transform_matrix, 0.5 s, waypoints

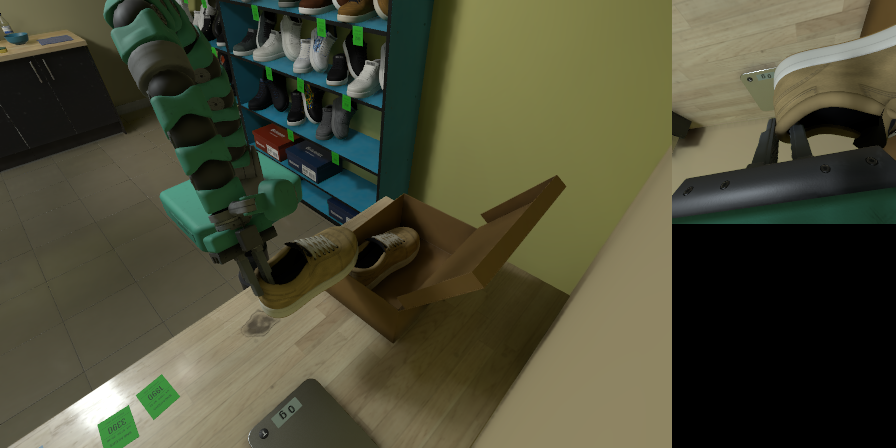R 504 -213 256, 55 -6 -83, 0 100 -8, 15. Camera 891 -386 750, -55 51 -66, 69 72 -3
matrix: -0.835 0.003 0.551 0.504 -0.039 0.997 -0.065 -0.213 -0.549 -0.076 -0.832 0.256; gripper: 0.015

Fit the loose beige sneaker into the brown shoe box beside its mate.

matrix: -0.832 -0.029 0.554 0.567 -0.059 0.998 -0.036 -0.022 -0.551 -0.063 -0.832 0.246; gripper: 0.000
